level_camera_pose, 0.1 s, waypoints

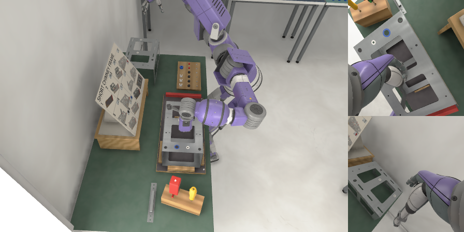R -109 865 1535, 0 100 0, -98 0 -21, 96, tips 15 -12 123, 21 106 124, 4 106 125, -13 107 122. L 71 1035 793, 0 62 79, -4 -79 62, 0, tips 16 -61 115, 23 -69 125, 4 -69 125, -13 -72 122. Base. Camera 1211, 2 78 62, 100 -3 0
R473716634500600500402500479096t500500500i500500500m500500500r500500500 L518759448500562579496421562000t500500500i500500500m500500500r500500500 B500500500

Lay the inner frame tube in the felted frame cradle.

L518761448501563578496422563000t505477481i497528489m501514495r501509497
